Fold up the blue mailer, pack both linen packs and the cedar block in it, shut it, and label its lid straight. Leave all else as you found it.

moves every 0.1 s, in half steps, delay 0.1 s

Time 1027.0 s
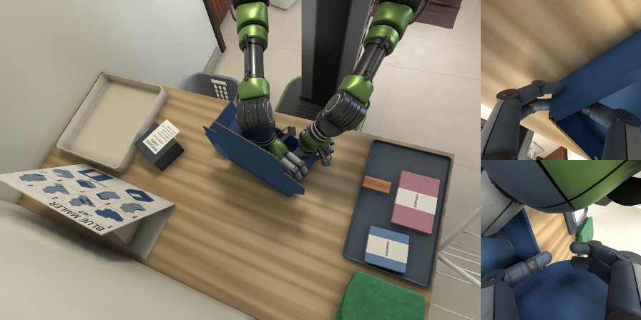C565 R507693317556557440543418462024t500479629i512520631m488520630e484626428 L519712342500600499403500476010t500516626i512492632m488484626e580638419

R498500501 Lt500484490i500524484
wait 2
R504510500500496500500
R506520499500490500500
R511528499500486500500
R509530500500486500500
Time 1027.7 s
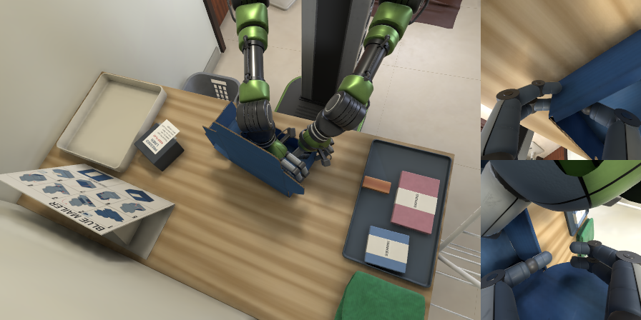C565 R507695317558557442544418463024t500479629i512520631m488520630e484626427 L519712342500600499403500476010t500516626i512492632m488484626e580638419

R505526502
R501524506t500496502
R500522509500498500500t500493504
R498520510t500490505
R498522510t500488507
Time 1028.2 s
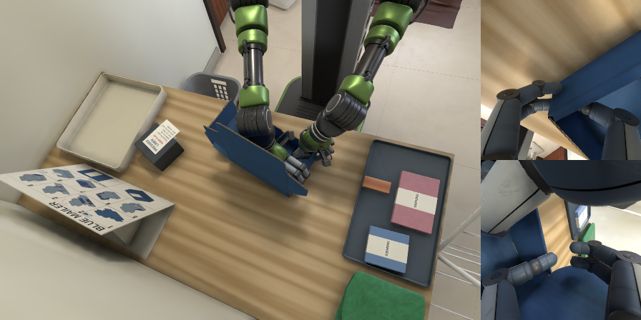C565 R508698317560557444546418466016t500487625i512520631m488520630e484624424 L520712342500600499403500476008t500514626i512493632m488485626e580638418

R497524512t500485508 Lt500486491i500524484
R497526512t500483509
R498528514t500480510
R498530514t500478510
R496532515t500475511
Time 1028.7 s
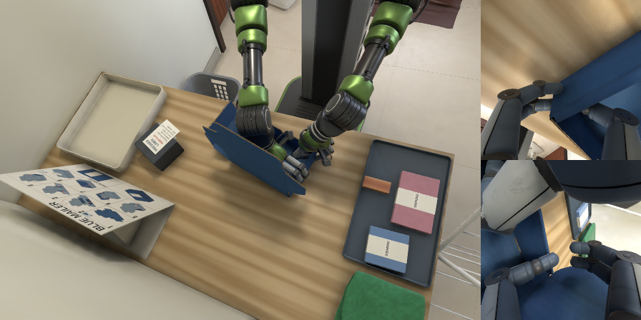C565 R507699318560557444547418467014t500489624i512520631m488520630e483624424 L520713342500600499403500476007t500514626i512494631m488486625e579638418

R498532514t500472511
Rt500470512
Rt500467512
Rt500465512
Rt500464512
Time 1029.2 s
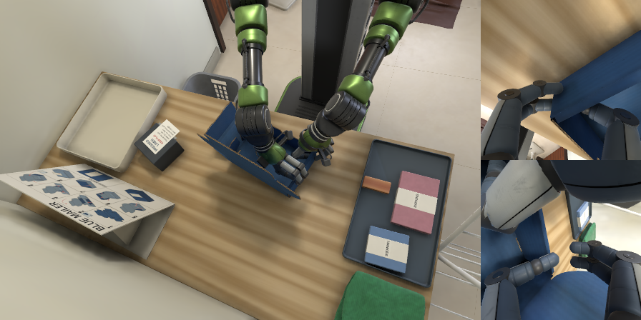C565 R507699318560557444547418467014t500489624i512520631m488520630e483624424 L520713342501600499403500476007t500514626i512494631m488486625e579638418

Rt500462511
hold
hold
hold
hold
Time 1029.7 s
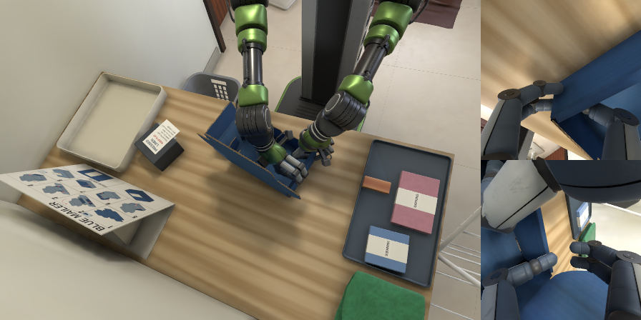C565 R507698318560557444547418467016t500487625i512520631m488520630e483624424 L520713342501600499403500476007t500515627i512494631m488486625e579638418

R500538513
R498540514 Lt500485490i500522486
R498542514
R498544514
R498546514
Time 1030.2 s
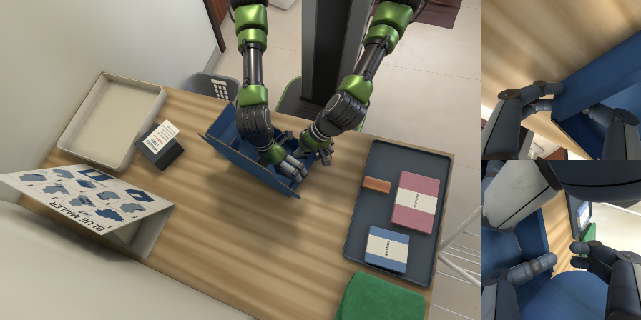C565 R507699318560557444547418467016t500487624i512520631m488520630e483624424 L520713342501600499403501476007t500515627i512494631m488486625e579638418

R496548515
hold
hold
Lt500484488i500521487
hold
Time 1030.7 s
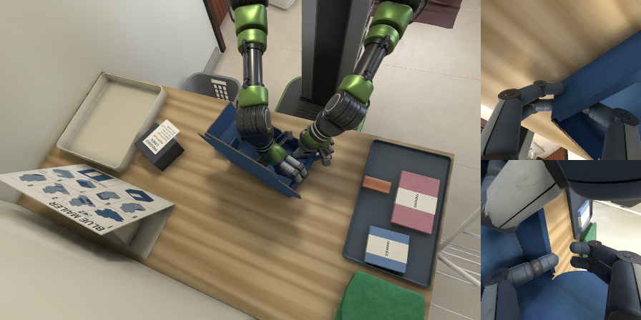C565 R506700318560557444547418466015t500488623i512520631m488520630e483623423 L520713342501600499403501476008t500516628i512495631m488487625e579638418

hold
R500528513t500459511i500503500m500503500 L499504503
R499516512t500450508i500511500m500512500 L499502503
R500502509t500449508i500512501m500512501 L499500503
R497494508t500452508 L499498503
R491486513m500504501 L499496503
